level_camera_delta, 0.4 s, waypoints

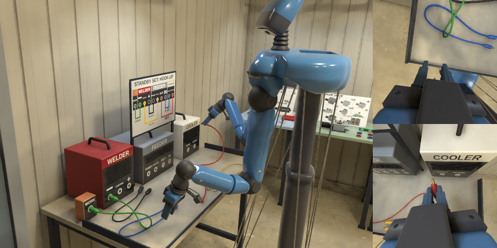R 138 599 2023, -60 78 18, 29 1 96, 13. L -56 731 1159, -30 94 17, 49 0 87, 34. Base. Camera 1713, 1 29 96, 100 -3 0

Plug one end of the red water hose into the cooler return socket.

R471651562491524477487 L500500500 B500500500
